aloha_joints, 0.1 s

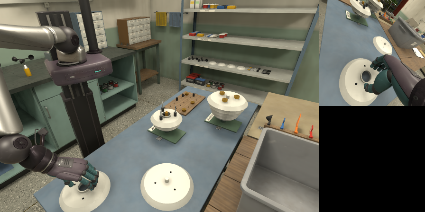R joints 53 78 38 75 -3 45 -103, 541 -151 53, -5 2 -100, 39 92 0, 55, tips 15 12 124, 21 81 125, 4 82 125, -13 83 122, -27 85 109. Torso joints 833. Base. Camera 1017 -152 577, -70 49 -51, 59 81 -3
[0.923, 1.359, 0.655, 1.305, -0.047, 0.788, -1.795, 0.57, 0.015, 0.012, 0.124, 0.021, 0.081, 0.125, 0.004, 0.082, 0.125, -0.013, 0.083, 0.122, -0.027, 0.085, 0.109, 0.833, 0.000, 0.000, 0.000]

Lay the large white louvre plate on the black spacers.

[0.922, 1.366, 0.654, 1.304, -0.048, 0.783, -1.798, 0.57, 0.015, 0.012, 0.124, 0.021, 0.081, 0.125, 0.004, 0.082, 0.125, -0.013, 0.083, 0.122, -0.027, 0.085, 0.109, 0.833, 0.000, 0.000, 0.000]
